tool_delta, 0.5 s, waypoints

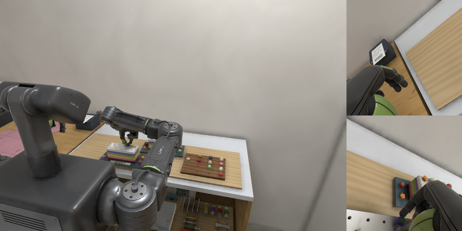R -223 572 916, -1 100 1, 57 0 82, 7, tips 15 31 124, 15 61 126, 7 44 71, -9 40 63, -21 40 56. L -579 524 915, 0 100 0, -26 0 -97, 69, tips 15 -5 124, 23 -89 125, 6 -88 125, -10 -40 66, -22 -39 60. Base. Camera 1536, 0 42 91, 100 -1 0

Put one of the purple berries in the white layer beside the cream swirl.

R500500502500500500506t500495500i500504500m500500500r500500500l500500500 L500500500500500500501t500500500i500500500m500500500r500500499l500500500 B500500500
